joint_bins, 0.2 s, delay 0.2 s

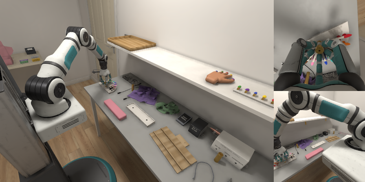R joints -39 58 74 0 48 34, 568 406 74, 0 0 -100, 100 9 0, 33, tips 0 -25 147, 23 -7 147, 15 19 147, -14 20 147, -23 -8 147. Torso joints 749. Base. Camera 17 -599 745, 58 59 -57, 73 -68 4

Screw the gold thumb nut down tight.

128 128 128 128 128 47 53 128 128 128 128 128 128 128 128 128 128 128 128 128 128 128 128 128 128 128
